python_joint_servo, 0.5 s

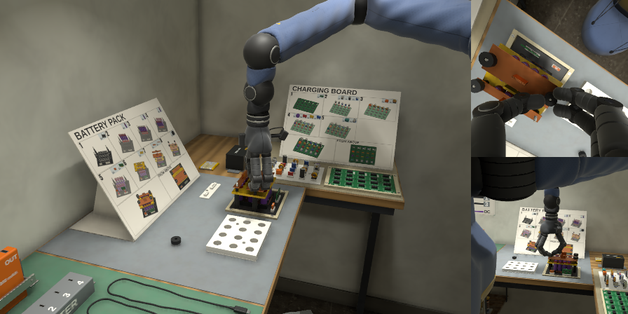R joints 107 48 -117 116 -74 3 37, 675 -295 885, 1 -3 -100, -48 88 -3, 12, tips 0 -19 158, 15 15 160, -15 17 160. Torso joints 663. Base. Camera 459 615 1320, 27 -90 -35, -96 -30 1
arm.servo_j([1.869, 0.837, -2.036, 2.029, -1.298, 0.050, 0.652])
arm.gripper.move(0.012)
arm.move_thumb(0.000, -0.019, 0.158)
arm.move_index(0.015, 0.015, 0.160)
arm.move_middle(-0.015, 0.017, 0.160)
torso.move(0.663)
base.move(0.000, 0.000, 0.000)

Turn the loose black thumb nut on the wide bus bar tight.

arm.servo_j([1.818, 0.849, -1.968, 2.024, -1.343, 0.033, 1.623])
arm.gripper.move(0.000)
arm.move_thumb(0.000, -0.015, 0.156)
arm.move_index(0.015, 0.012, 0.158)
arm.move_middle(-0.015, 0.012, 0.158)
torso.move(0.664)
